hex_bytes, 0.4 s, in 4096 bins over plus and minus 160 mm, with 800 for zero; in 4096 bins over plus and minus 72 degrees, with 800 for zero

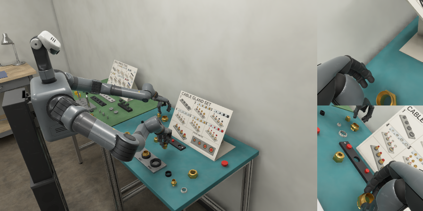R -47 872 1232, 1 100 0, 50 0 87, 17, tips 17 30 123, 25 64 125, 6 63 124, -13 41 57. L -38 881 1647, 1 100 -1, -89 0 -46, 46, tips 16 -15 123, 26 -78 125, 6 -78 125, -13 -40 67. Base. Camera 959, -4 45 89, 100 9 0

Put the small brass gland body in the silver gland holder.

C4C7447AE7FE7FC7AEFA880080180C8008008008008008007FE80B7F480080080080080080084C800800800800800800800800800800800800800800800
